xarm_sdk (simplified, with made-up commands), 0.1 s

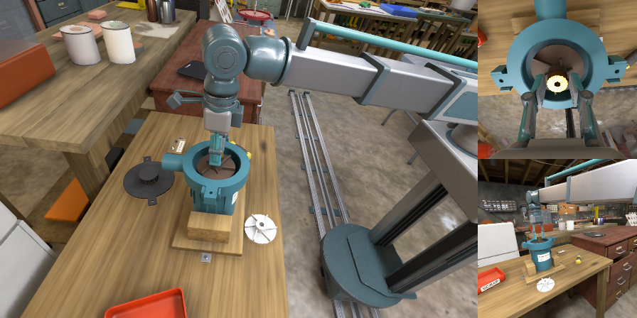R 806 162 241, 0 0 -100, -7 -100 0, 36. Base. Camera 777 561 607, -4 -73 -69, -99 -5 11
arm.set_servo_cartesian([806.2, 161.6, 241.5, -180.0, 0.1, -4.0])
arm.set_gripper_position(316)
base.move(0.0, 0.0, 0.0)

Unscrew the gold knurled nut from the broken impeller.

arm.set_servo_cartesian([806.1, 161.6, 243.3, -180.0, 0.1, -35.0])
